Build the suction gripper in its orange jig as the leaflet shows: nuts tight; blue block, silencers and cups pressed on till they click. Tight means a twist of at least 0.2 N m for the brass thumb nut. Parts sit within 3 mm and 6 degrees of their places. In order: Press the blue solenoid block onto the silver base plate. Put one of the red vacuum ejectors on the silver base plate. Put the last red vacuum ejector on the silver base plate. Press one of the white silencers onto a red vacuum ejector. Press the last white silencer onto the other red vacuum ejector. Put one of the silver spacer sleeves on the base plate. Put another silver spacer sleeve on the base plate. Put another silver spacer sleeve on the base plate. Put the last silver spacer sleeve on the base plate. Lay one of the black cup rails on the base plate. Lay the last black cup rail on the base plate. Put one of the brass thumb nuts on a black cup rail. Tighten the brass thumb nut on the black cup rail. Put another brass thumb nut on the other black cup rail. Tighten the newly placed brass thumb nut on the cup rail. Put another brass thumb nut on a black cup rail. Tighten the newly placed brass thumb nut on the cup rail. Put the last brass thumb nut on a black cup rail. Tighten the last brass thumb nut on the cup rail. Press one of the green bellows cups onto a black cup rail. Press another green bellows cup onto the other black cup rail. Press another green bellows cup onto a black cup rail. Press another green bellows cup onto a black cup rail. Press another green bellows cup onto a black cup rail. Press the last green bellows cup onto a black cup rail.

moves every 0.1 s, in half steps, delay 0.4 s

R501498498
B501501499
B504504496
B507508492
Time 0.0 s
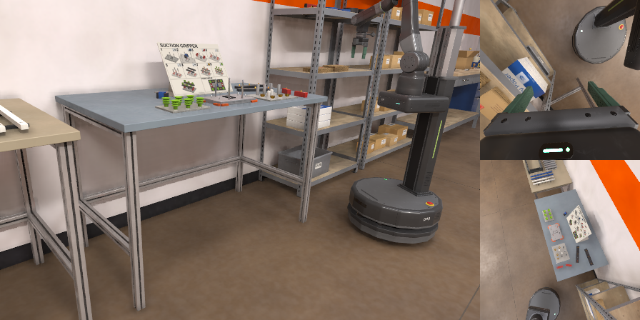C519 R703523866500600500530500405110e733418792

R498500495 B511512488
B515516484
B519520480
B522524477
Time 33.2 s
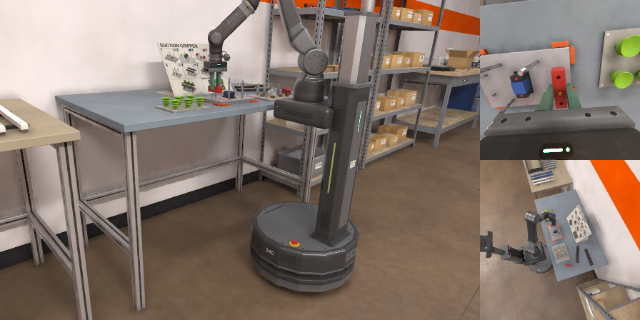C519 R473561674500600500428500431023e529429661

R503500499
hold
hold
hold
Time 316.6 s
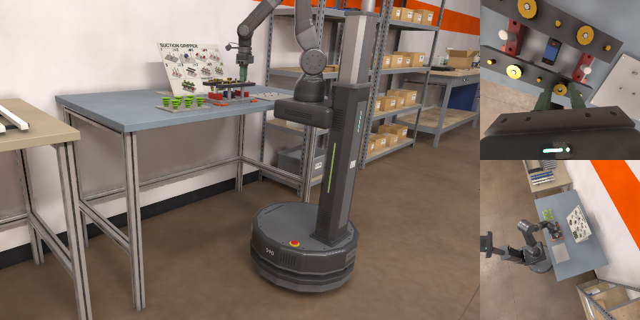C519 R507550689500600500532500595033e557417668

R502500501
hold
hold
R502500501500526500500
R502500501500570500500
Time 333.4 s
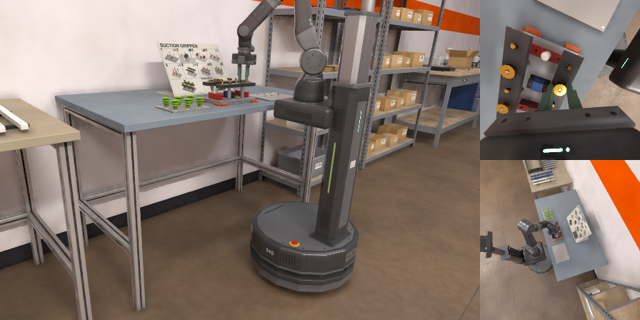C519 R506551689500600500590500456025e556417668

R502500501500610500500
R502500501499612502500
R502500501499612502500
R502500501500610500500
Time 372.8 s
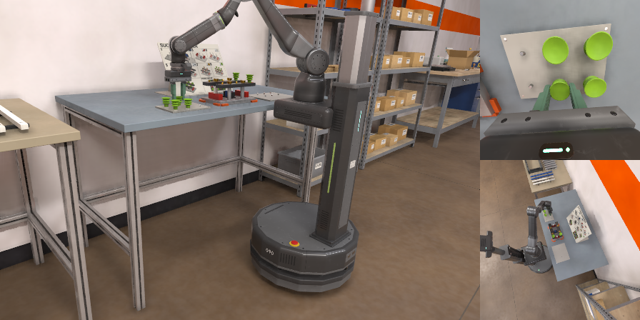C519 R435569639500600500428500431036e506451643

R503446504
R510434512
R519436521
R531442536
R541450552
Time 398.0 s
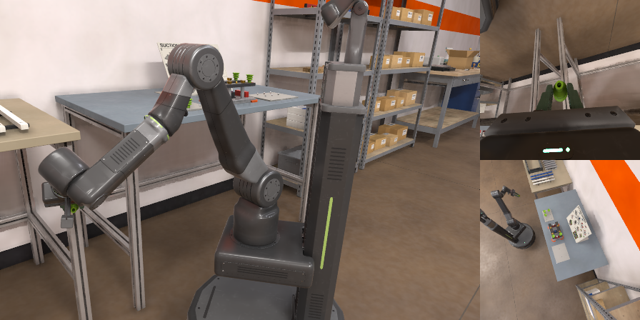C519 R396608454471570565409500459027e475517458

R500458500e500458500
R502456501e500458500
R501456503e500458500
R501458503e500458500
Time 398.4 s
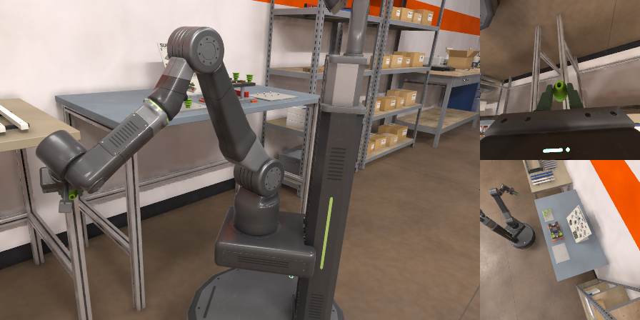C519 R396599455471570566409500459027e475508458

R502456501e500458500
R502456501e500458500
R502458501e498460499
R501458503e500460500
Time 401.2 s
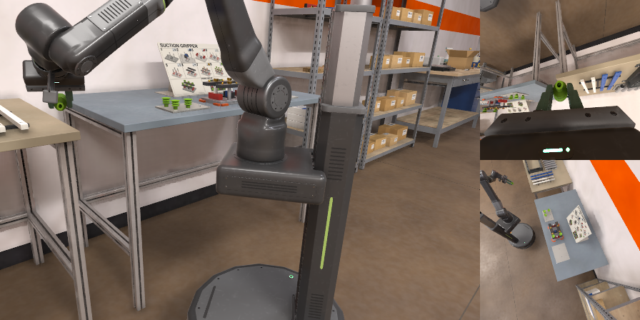C519 R396542455471570565409500459027e474448457

B509482481
B514473471
B518465462
B521457455
B523451448
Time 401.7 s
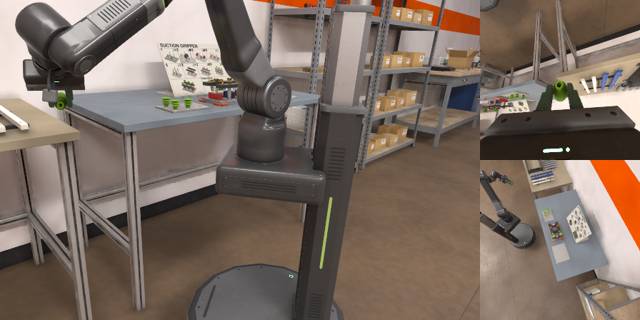C519 R395542457471569566408500460027e474448460

B526446443
B528442439
B528440436
B528439434
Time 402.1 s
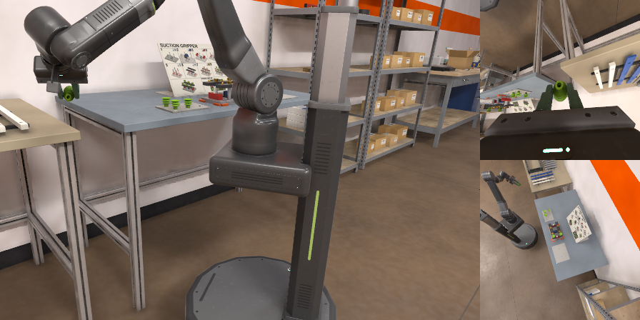C519 R386542489479570569404500470027e465448482

B529439434
B528440436
B527443440
B525448445
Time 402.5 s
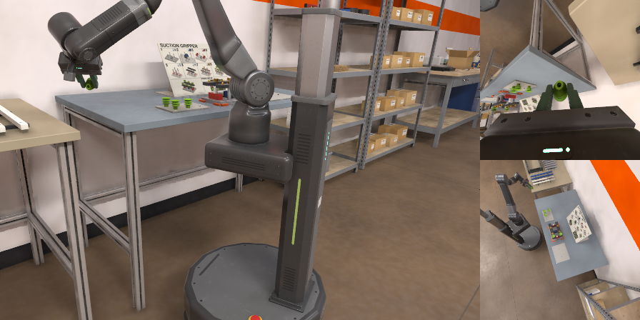C519 R380542542492570571401500488027e457448522

B522454451
B519461458
B516468465
B512476474
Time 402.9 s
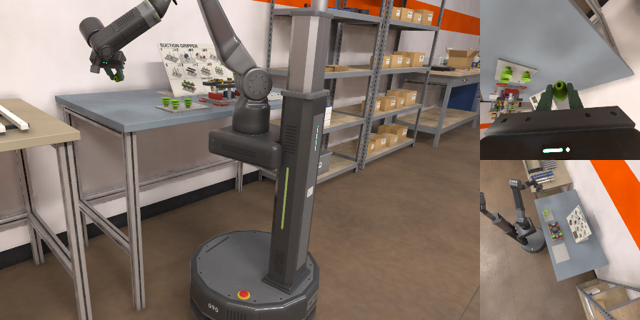C519 R385542599506570571400500508027e456448564

B508485484
hold
hold
hold
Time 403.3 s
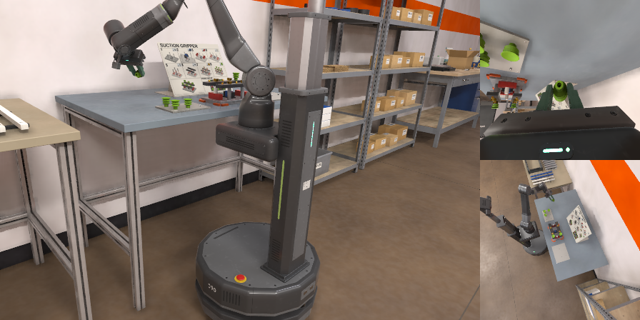C519 R395542636515570570402500521027e460448592

hold
hold
hold
hold
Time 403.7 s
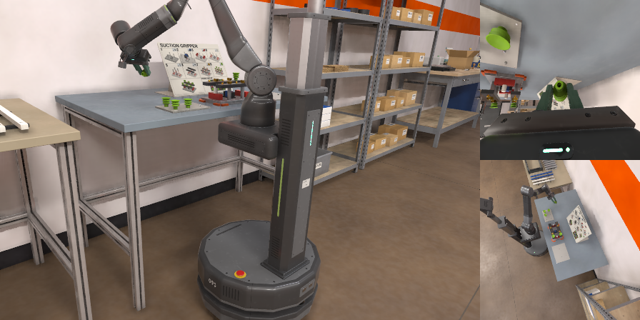C519 R397542644517570570403500523027e462448598

R502516501
R502536501
R502558501
R503574499
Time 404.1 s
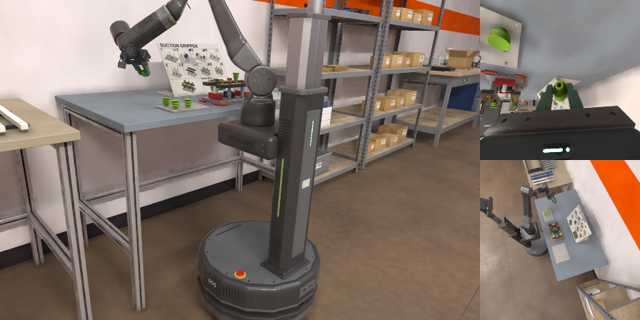C519 R397542644517570570403500523027e462448598

R504580500
R503578499
R502568501
R502556501
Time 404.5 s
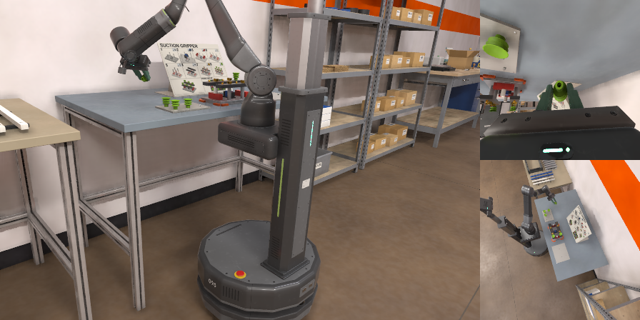C519 R397550644517570570403500523027e458451598

R503538499
R503524499
R503512499
R502504501
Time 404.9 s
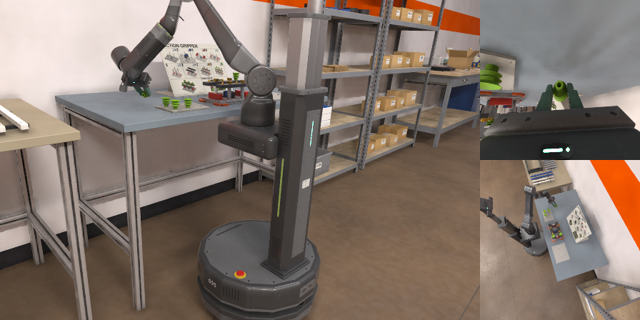C519 R397567644517569570403500523027e449459597

hold
hold
hold
hold
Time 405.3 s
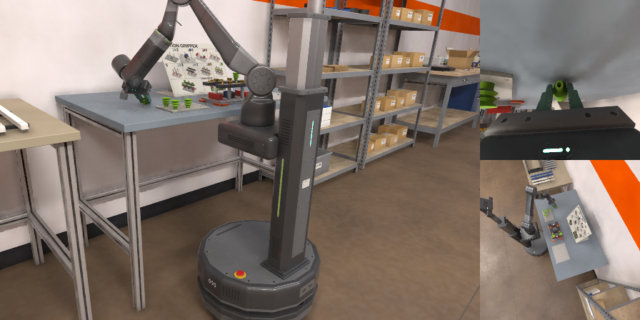C519 R397573644517570570403500523027e445462597

R504498500
hold
R504498500
hold
hold
R502498501500500500530
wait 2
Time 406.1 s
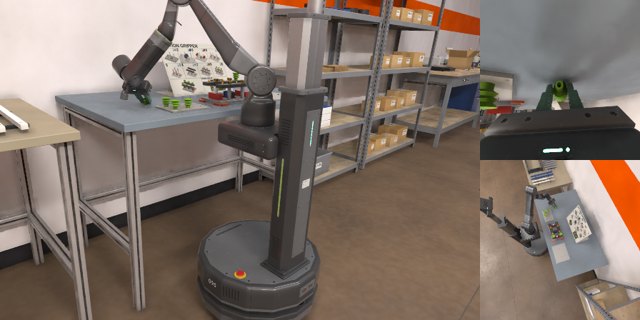C519 R397573644517570570403500523027e445462597

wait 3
R503498499499500502500
R503496499489500504500
R502494496475500505500
R502492496459500511500
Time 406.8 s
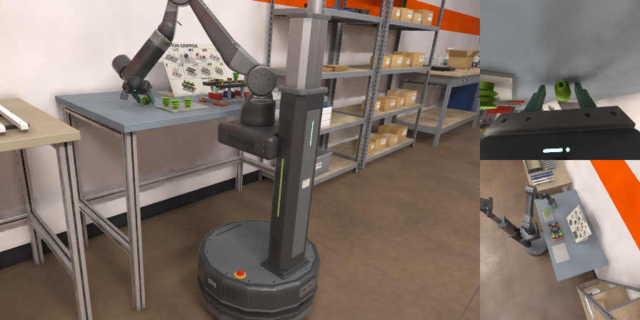C519 R397573644517570570403500523057e445462597

R502488496446500514500
R502486496439500514500
R501488494437500515500
R500490496437500515500
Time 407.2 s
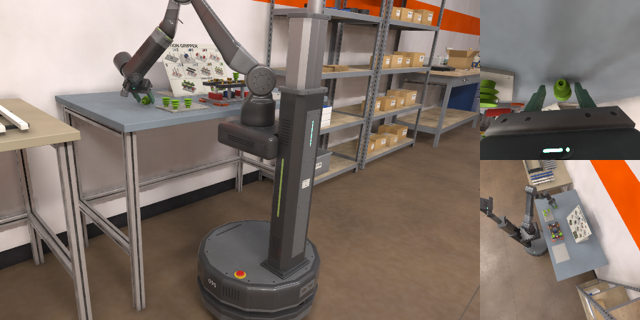C519 R397573644515576563403500523057e448459599

R502490496439500514500
R501492498439500514500
R501496498437500515500
R502500501437500515500
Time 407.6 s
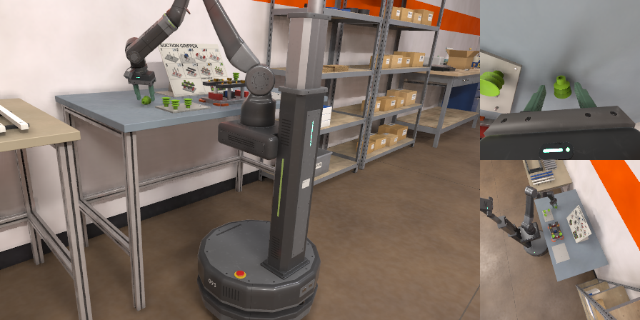C519 R397571643506597525403500523057e458451608

R504500502437500514500
R504500502443500512500
R504502502452500512500
R504502502464500509500
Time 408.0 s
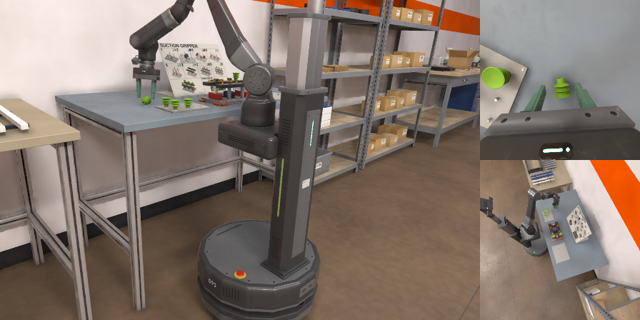C519 R397569642495598480403500523057e461450621

R504502502475500505500
hold
hold
hold
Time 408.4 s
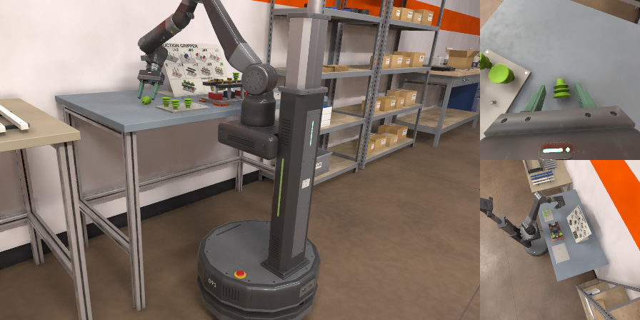C519 R397570643485580442403499524057e459456636

R502508501500496500500
R498518504500492500500
R498518504
R502510501
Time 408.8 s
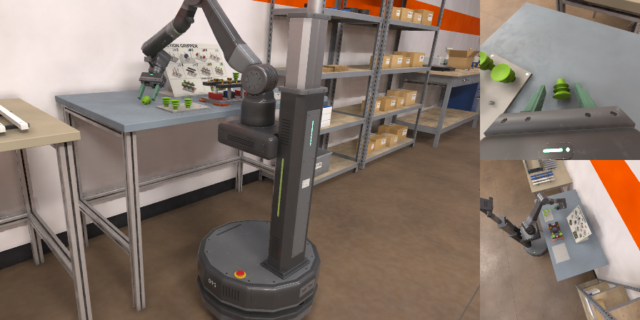C519 R397570643484573434403500524057e457459640

R503502499
R503500499
hold
hold
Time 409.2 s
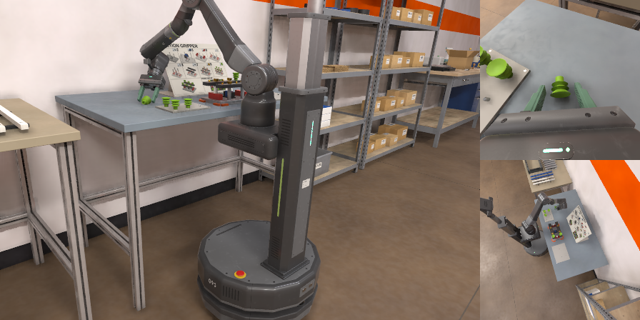C519 R396573644486573433402500520057e455462641

R503498499500500500470
hold
hold
hold
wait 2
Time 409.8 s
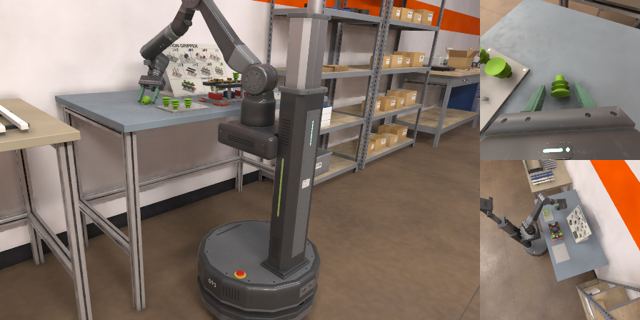C519 R397574644486573433402500520057e455462641

hold
hold
hold
R503488499500500500497
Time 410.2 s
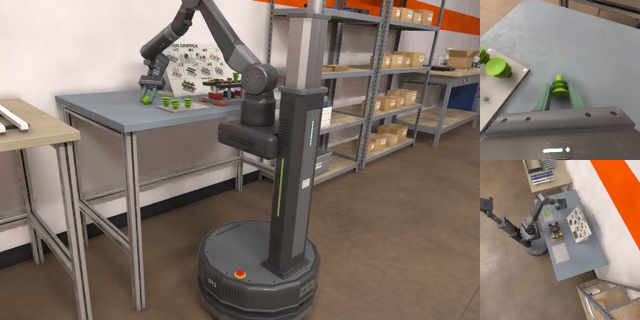C519 R397574644486573433402500520032e455462641

R503480499
R502480501512500499500
R500486500525500495500
R503492499543500490500
R503496504557500488500
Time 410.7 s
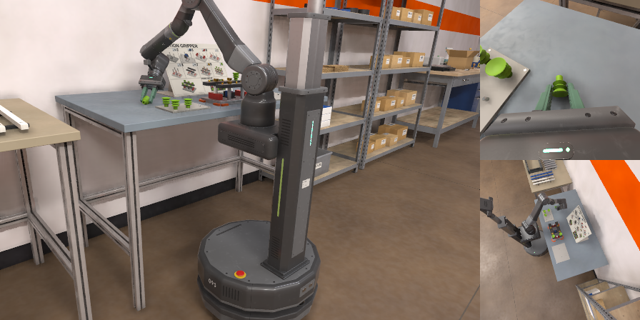C519 R397573644486573433402500520030e455462641

R504498504563500486500
R504498506564500487500
R501498507564500487500
R501498507564500487500
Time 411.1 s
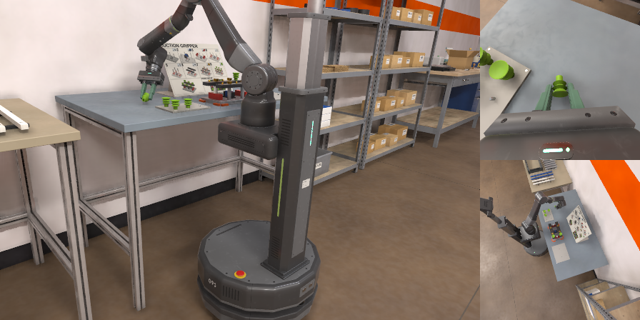C519 R397570644489585448402500520030e458456634

R504500506564500487500
R504500506564500487500
R502500505562500488500
R502498505556500490500
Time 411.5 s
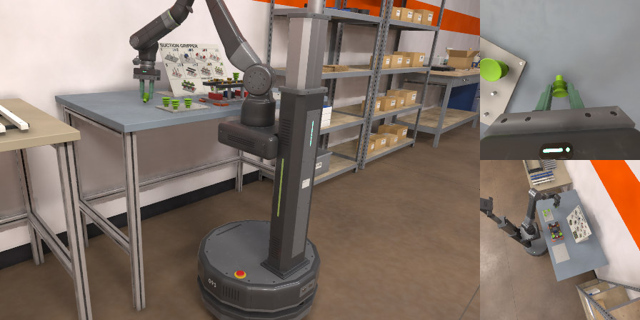C519 R397570645499600491402501521030e460450619

R503496504546500492500
R504496502535500493500
R504498502522500495500
R502496501513500497500
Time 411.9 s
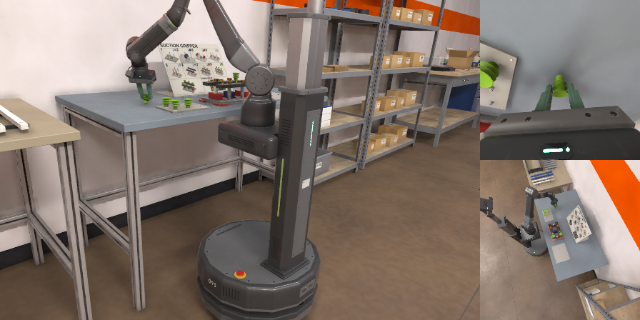C519 R397570647508593537402500521030e456452607

hold
hold
hold
R504504502502498501500
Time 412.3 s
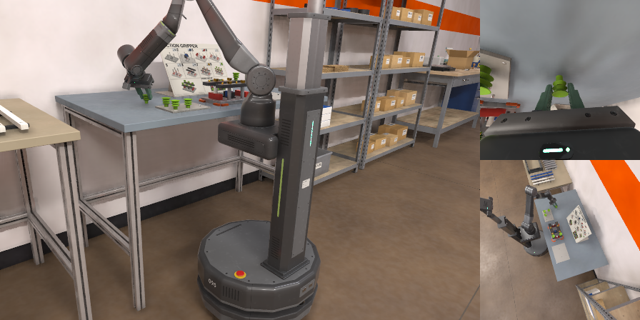C519 R397569647513579560402500521030e451456602

R504508502
R503508499
R501504498
hold
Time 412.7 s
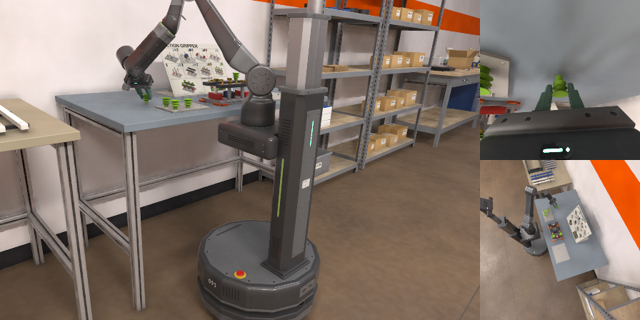C519 R397569647513577562402500521030e451457601

hold
R502500501500500500528
hold
hold
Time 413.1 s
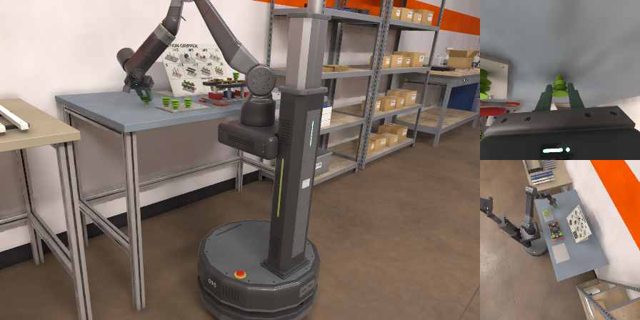C519 R397571647513577563402500520030e450458601

hold
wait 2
R503498499495496502500
R501498498487486503500
R501496498479470503500
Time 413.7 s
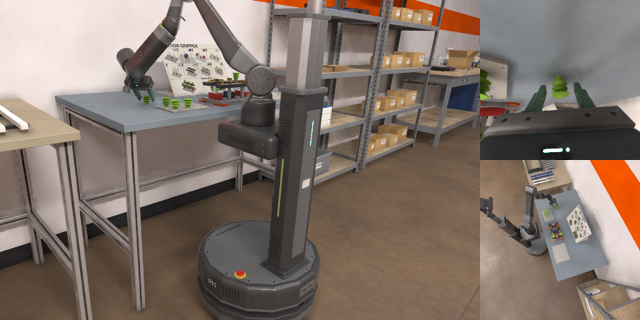C519 R397571647513577563402500520058e449458601

R501496498469456500500
R501494498462448499500
R500496496462444497500
R502498496462444492500
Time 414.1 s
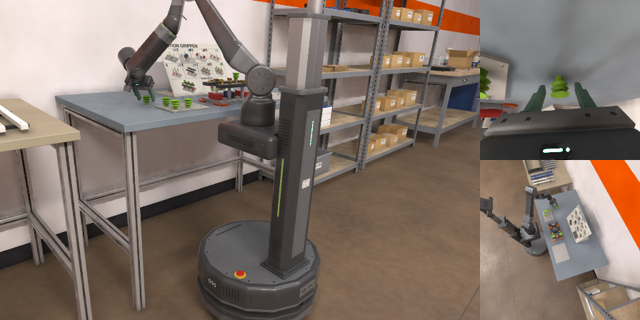C519 R397571647509579560401500515058e451456602

R501500498462444486500
R502500496465448485500
R502502496470452483500
R504502497477462484500
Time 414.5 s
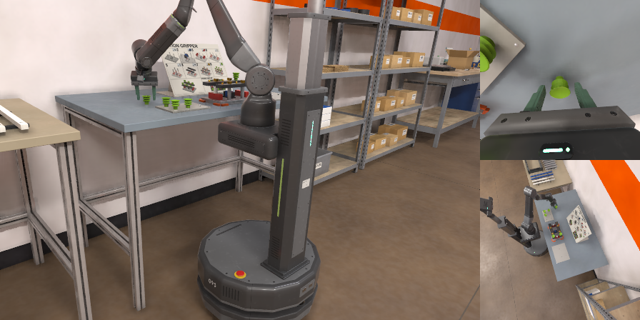C519 R397571647492592538402500478058e461449607

R504500497484472488500
R505498498490482493500
R504500500494490495500
hold
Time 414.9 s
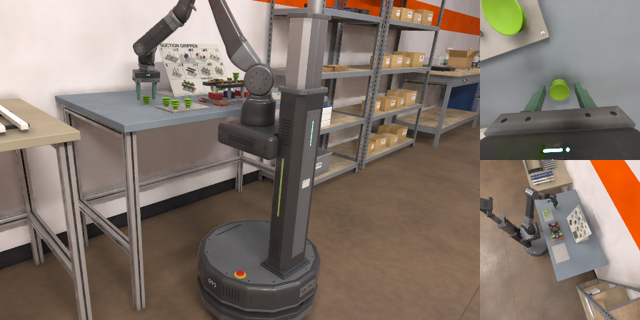C519 R397571646493599510418500443058e462449614

R502498501500498500500
hold
R503498499500500500500
hold
